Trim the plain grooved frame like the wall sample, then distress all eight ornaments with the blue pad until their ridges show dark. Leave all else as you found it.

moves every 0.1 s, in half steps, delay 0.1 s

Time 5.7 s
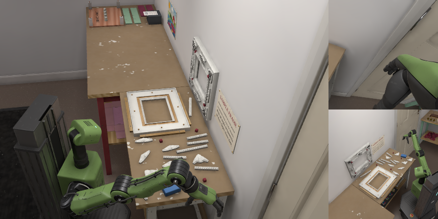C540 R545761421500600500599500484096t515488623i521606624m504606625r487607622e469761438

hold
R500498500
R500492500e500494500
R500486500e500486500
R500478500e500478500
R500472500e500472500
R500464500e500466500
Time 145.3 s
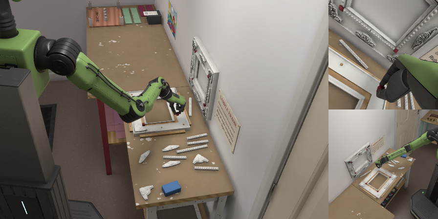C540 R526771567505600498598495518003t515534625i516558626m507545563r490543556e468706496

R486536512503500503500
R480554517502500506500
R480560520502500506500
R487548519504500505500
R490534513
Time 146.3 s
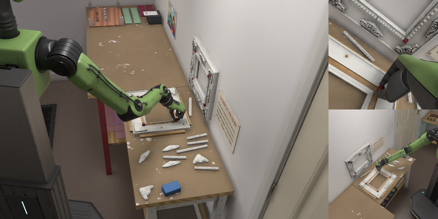C540 R526782568500600500598500518003t515534625i516558626m507545563r490543556e465708500

R490512522503500500500
R490514519
R489510518
R490504519
R491502521
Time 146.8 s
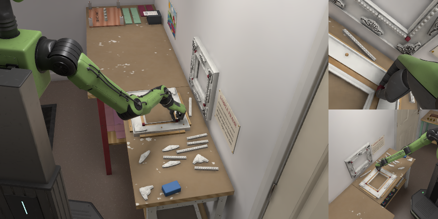C540 R526784568499600500598501517003t516533625i516557626m507545563r490543556e464708502

R491502521
R490502519
hold
R487502519
R487502519
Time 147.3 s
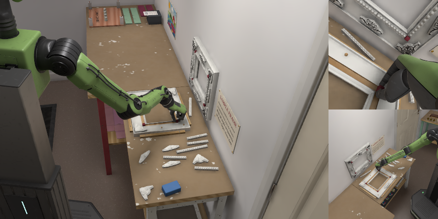C540 R527784568499600500599501517003t516533625i517556626m507545563r490543556e464708502

R487504519
hold
hold
hold
R487502519502498499500t500509498i500493498
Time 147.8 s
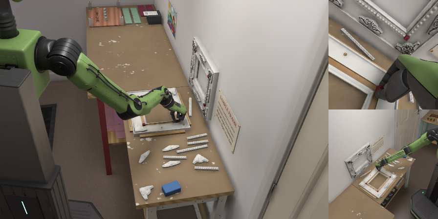C540 R527784567499600500599501517003t516532625i517556626m507545563r490543556e465708502

R489502515502500499500t500503499i500498499
Rt500499500i500501500
Rt500499500i500503500
R485500523t501498499i500505500
R485498523t500497499i499506500
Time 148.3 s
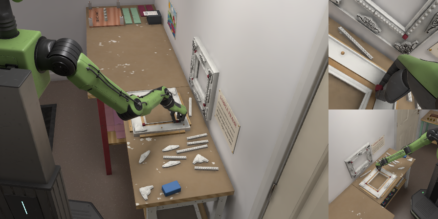C540 R527784566499600499599501516007t516530625i517558625m507545563r490543556e465708501

R487492524503498497500t499495499i498510500m500499505r500498504
R487484524502498496500t499498499i498510500m500499504r500497506
R488470526503498495500t499501500i499506500m500499508r500498507
R487464522502498493500i499500500m500500505r500499506
R487474519t499502500i500498500r500500505
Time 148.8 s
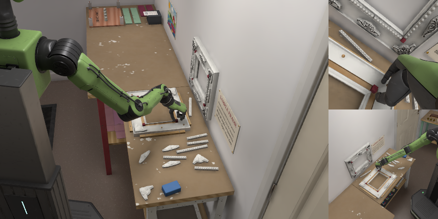C540 R527778567502600499599498517012t515528625i515567625m507544570r490541564e466708498

Ri500497500m500500502
Rt500501500m500500502
hold
R491508511t500495500i500505500m499500502
R491498511500504497500t500487500i500513500m499500502
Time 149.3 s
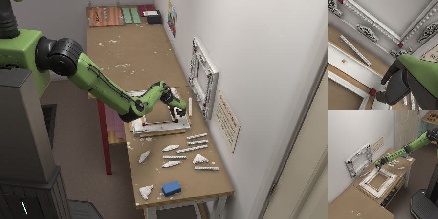C540 R526777568502600499599498517011t515528624i515565625m507544573r490541566e466707498

R492486506499508496500t500483500i500517500
R498480491499518496500m500500501
R503480476497528497500
R509488464497534497500
R509498461497534497500
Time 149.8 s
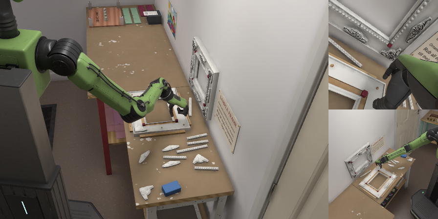C540 R528771562504600498600496499036t515512624i515582625m506544574r490541566e469706495

R511504457497536497500
R511506457497536497500
R512510456496536495500
R512514456497534497500
R507524462500528497500
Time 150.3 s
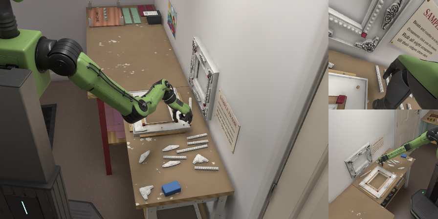C540 R533772549505600494595493469036t515511624i515582625m506544574r490541566e470705494

R502532472502522499500
R500524484500512500500
R497510497
hold
hold
hold
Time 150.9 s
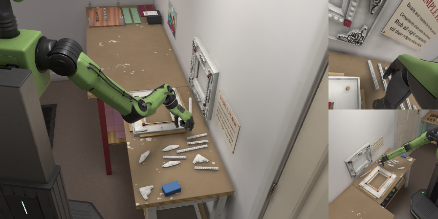C540 R534776545505600494591493459036t515511624i515582625m506544574r490541566e470705495

R495500504
R494500505
R491500505
hold
hold
hold
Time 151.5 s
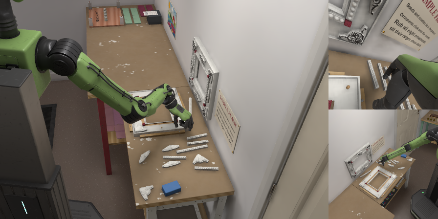C540 R533776545505600494591493459036t515511624i515582625m506544574r490541566e470705494

B500500499
B503500490
B509500474
R497502503 B516499454
B521499437
R500504503 B524498427
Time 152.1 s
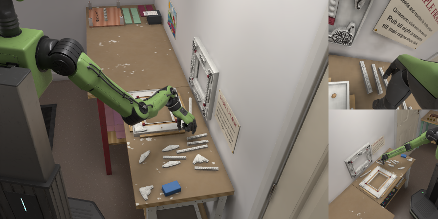C540 R540776534504600494587493451037t515511624i515582625m506544574r490541566e472705490

B524498424
B523498427
B519498441
B513499458
R496500507 B506499479
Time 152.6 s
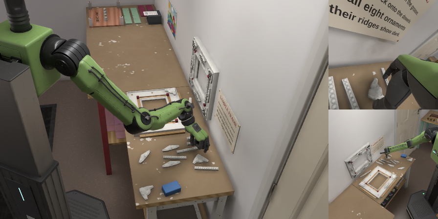C540 R551776507503600493575493434036t515511624i515582625m506544574r490541566e475705478

hold
R494498506
R496500507
hold
hold
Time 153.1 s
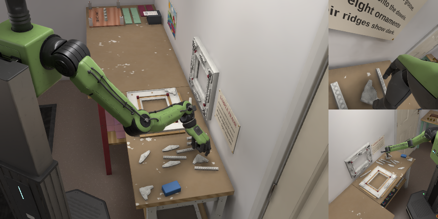C540 R551776506503600493574494433036t515511624i515582625m506544574r490541566e475705477

hold
hold
hold
R495534501504500500500 B500500500
R495560497509500501500
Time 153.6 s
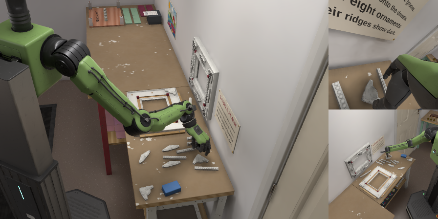C540 R551778506503600494574494433036t515511624i515582625m506544574r490541566e475706478

R495550497
R496518502503500499500
hold
hold
hold
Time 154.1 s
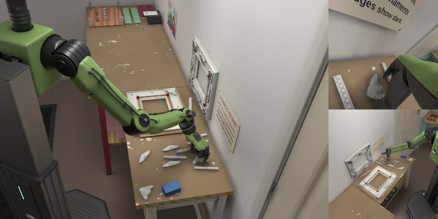C540 R550784505502600498574497433036t515511624i515582625m506544574r490541566e474707479

hold
R499498506
R500496507
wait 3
R500500504
R501502503501500498500
R500508504
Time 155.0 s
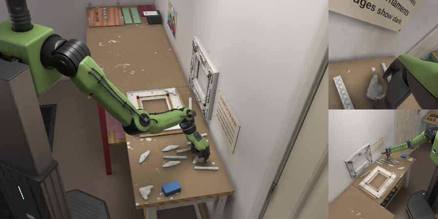C540 R551784505502600498574497433036t515511624i515582625m506544574r490541566e474707480

R498512503503500499500
R497514505502500501500
R497512505502500501500
R498508508503498499500
R498504508503498499500t500505500i500496500
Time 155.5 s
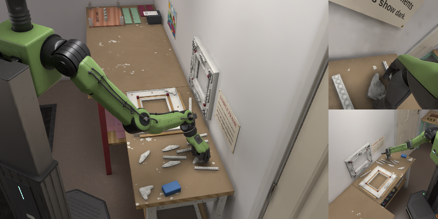C540 R551788504500600499574499432036t515511624i515582625m506544574r490541566e474707482

R496500510t500506500i500495500
Ri500495500
Rt500504500i500495500
Rt500504500i500495500
Ri500495500
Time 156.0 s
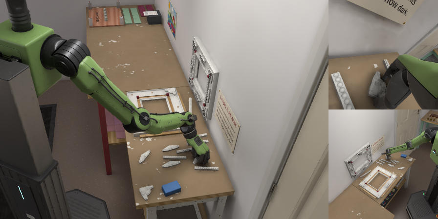C540 R551789504500600499574500432026t515518625i515575625m506543574r490541566e474707483

Rt500504500i500495500
Rt500503499i500497499
Rt501508498i501492498m500500498r500500498
R498492515t501514497i502487497m500500497r500500497
R497490517
R497486520t500514498i501486498m500500497r500500497
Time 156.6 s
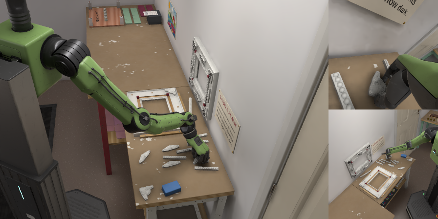C540 R551789504500600499574500432023t515520624i516573625m506544572r490541563e474707483

Rt501514498m500500497r500500497
Rm500500497
Rm500500497r500500497
hold
R497492512i502486497m500500497r500501497
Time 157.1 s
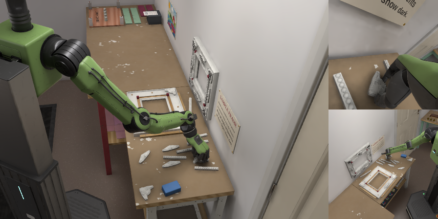C540 R551788505500600499574500432023t515520624i515573625m506544568r490541560e474707483

R497482512
R496470514498498496500m500500497r500501498
R496450518497500493500
R491434523495500492500m500501498r500501499
R474428524494500491500
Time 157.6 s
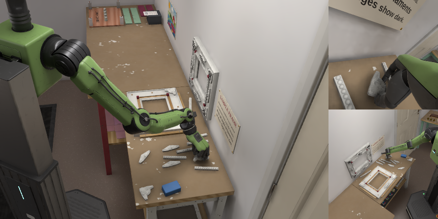C540 R551781506502600497574496432023t515520624i515573625m506544564r490542557e474706478

R450434524494500491500
R426460518
R408488516
R397510512501502503500
R397520512502502504500
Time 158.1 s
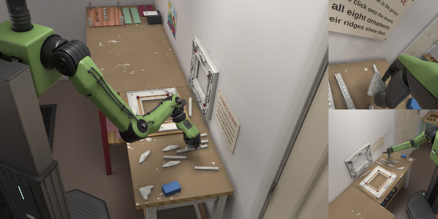C540 R535768508507600495574491433023t515520624i515573625m506545563r490543556e470707466

R414532511504502505500
R436542513504502505500
R460538515
hold
hold
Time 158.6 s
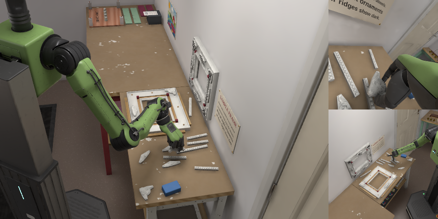C540 R521773507503600498573496432023t515520624i515573625m506545563r490543556e464709461

hold
hold
B501500505
B503500515
B505500528
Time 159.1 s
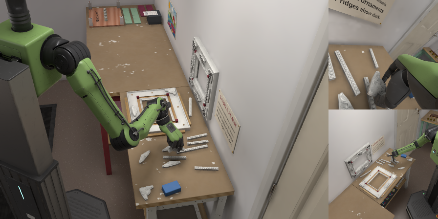C540 R521773509503600498574496433023t515520624i515573625m506545563r490543556e465710463

R488514523 B507500540
B508500551
B510501561
B512501569
B513501574
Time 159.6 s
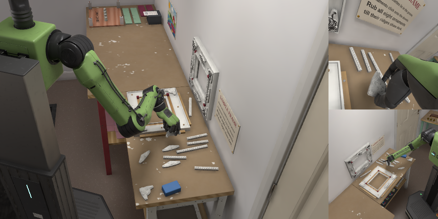C540 R515773542503600498585496448023t515520624i515573625m506545563r490543556e469710486

R488514519 B514501578
B514501582
B514501583
B513501581
R513510498501498502500 B513501578
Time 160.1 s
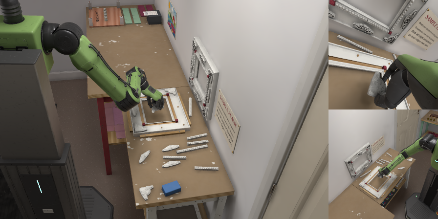C540 R492775593504600499597496477023t515520624i515572625m506545563r490543556e467711523

B513501573
B512501567
B510501560
B508501550
R501500496 B507501539
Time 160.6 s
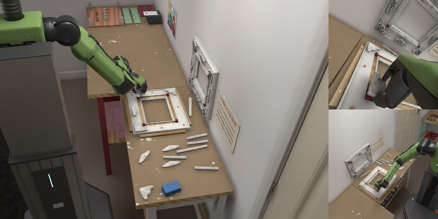C540 R469774620504600500600496498023t515520624i515572625m506545563r490543556e458710549

R505502496500502500500 B505500526
B503500514
R500500498
hold
hold
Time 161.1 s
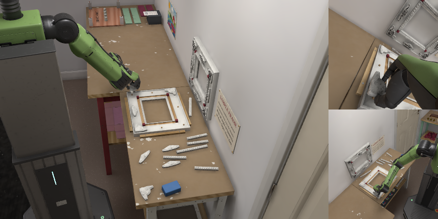C540 R463775625504600501600496502023t515520624i515572625m506545563r490543556e455710554

hold
R500500502
hold
hold
hold
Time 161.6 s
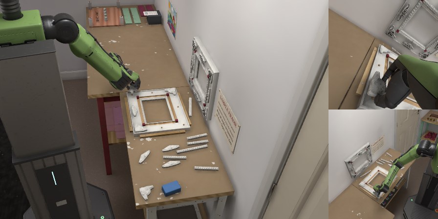C540 R463775625504600501600496502023t515520624i515572625m506545563r490543556e455710554

R493522489503500503500
R487540481504502507500
R487534483
R494512493
hold
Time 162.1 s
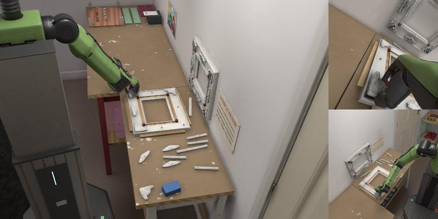C540 R461780622501600502600499501023t515520624i515572625m506545563r490543556e454712552

R500500500500500500500
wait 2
R500500498
R501502498
R505504495
R507506494
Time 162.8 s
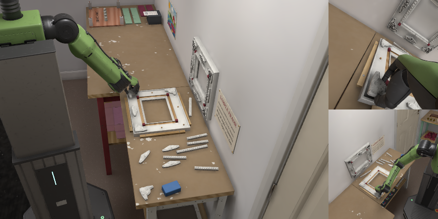C540 R462781622501600502600499501023t515520624i515572625m506545563r490543556e454712551

hold
hold
hold
R497498505
R494498508502500501500
R495502505
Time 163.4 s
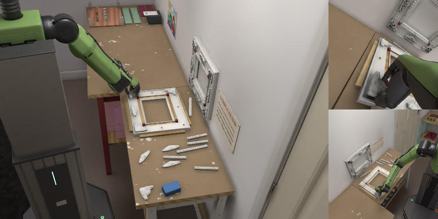C540 R462781622501600502600499501023t515520624i515572625m506545563r490543556e454712551

R498504500
R500506500
R500506500498500500500
hold
R498504500
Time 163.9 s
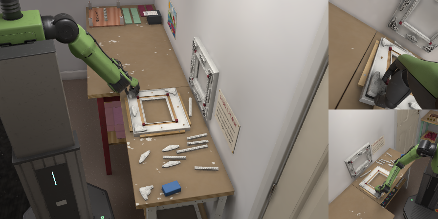C540 R462783622500600503600500501023t515520624i515572625m506545563r490543556e454712552

hold
hold
hold
Rt501507499i501493499
R500500500t500499500i500499500
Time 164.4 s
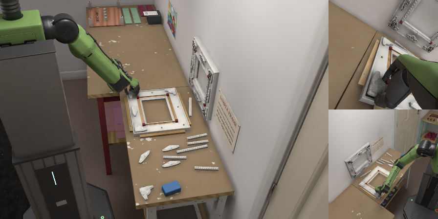C540 R462783622500600502600500501023t515520624i515573625m506545563r490543556e453712552

Rt500498500i500501500
R500498500t500497500i500502500
Rt500497500i500504500
R500496500t500495500i500506500m500499503r500499502
R500492500m500500506r500499505
